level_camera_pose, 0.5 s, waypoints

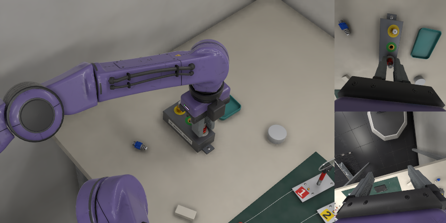R -44 823 318, 0 100 0, -55 0 84, 94. L 116 968 705, 5 100 3, 80 -5 59, 22. Camera 1021, 3 79 61, 100 -4 0
R489706329500600500445500584094 L529742426505600503580495559022

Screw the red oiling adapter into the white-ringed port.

R489706330 L529742426504600503477498597022
